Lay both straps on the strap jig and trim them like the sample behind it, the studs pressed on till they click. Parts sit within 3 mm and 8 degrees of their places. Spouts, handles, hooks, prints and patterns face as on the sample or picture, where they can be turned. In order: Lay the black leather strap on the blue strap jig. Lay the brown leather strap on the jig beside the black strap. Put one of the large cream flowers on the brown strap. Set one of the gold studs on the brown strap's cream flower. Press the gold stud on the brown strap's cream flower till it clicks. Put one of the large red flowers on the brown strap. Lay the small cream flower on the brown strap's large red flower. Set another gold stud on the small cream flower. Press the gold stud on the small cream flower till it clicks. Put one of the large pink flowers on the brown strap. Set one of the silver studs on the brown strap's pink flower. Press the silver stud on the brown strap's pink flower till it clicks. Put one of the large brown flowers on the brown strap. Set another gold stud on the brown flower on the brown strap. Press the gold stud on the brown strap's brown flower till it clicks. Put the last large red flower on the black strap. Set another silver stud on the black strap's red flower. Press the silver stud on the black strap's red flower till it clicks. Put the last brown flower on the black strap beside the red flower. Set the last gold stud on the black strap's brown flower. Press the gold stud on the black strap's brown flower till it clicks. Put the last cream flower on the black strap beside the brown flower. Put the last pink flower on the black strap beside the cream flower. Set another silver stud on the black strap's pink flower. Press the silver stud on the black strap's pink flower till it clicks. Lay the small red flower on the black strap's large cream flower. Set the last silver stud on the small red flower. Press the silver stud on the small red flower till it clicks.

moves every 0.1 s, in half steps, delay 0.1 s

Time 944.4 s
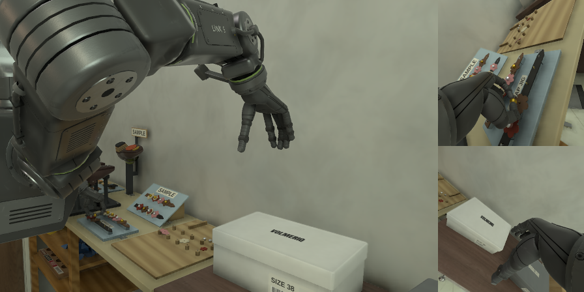C507 R520519404500600500573500568081t513490603i518589604m503590605r489590602l476588586e471489322 L383612565503600503402504482002t515473590i517454592m506463552r491464547l482465543e316528517

L499514496
hold
L499504498
hold
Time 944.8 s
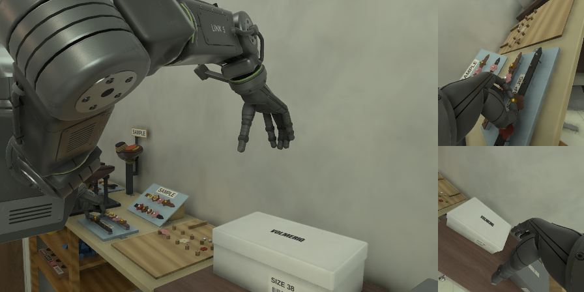C507 R520519404500600500573500568081t513490603i518589604m503590605r489590602l476588586e471489322 L384615564507599507402508483002t515473590i517454592m506463552r491464547l482465543e316528518

hold
hold
Lt502493497r500499500
hold
L500498497
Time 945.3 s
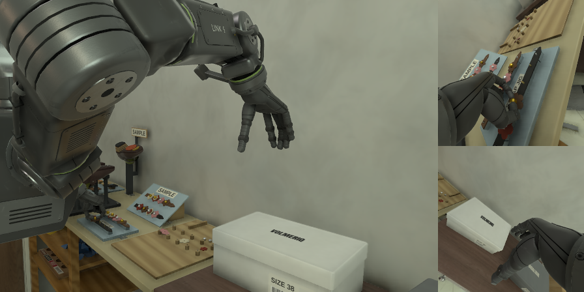C507 R520519404500600500573500568081t513490603i518589604m503590605r489590602l476588586e471489322 L383615564507599507402508483002t515473590i517454592m506463552r491464547l482465543e316528518

hold
hold
L500498497
hold
hold
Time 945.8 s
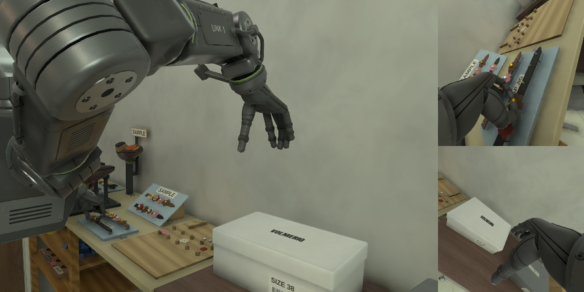C507 R520519404500600500573500568081t513490603i518589604m503590605r489590602l476588586e471489322 L384615564507599507402508483002t515473590i517454592m506463552r491464547l482465543e316528518

hold
Lt501497499i500504498
Lt499500500i500501500
Lt500501500i500499500
Lt500502500i500498500
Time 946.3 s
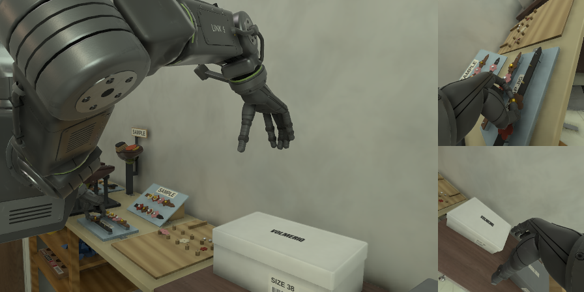C507 R520519404500600500573500568081t513490603i518589604m503590605r489590602l476588586e471489322 L384615564507599507402508483003t515473590i517453593m506463552r491464547l482465543e316528518

Li500498500
Lt500502500
Lt500501500i500499500
Lt500499500i499497499m500501504r500502502l500502502
